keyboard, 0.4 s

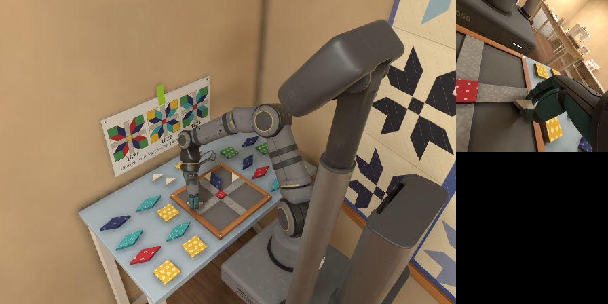R -99 842 772, 0 100 0, 4 0 -100, 17, tips 12 23 105, 18 53 105, 4 54 105. Base. Camera 1691, 1 63 78, 100 -1 0

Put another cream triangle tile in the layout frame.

> f2 thumb 0 -10 2 index 0 6 1 middle 0 5 1
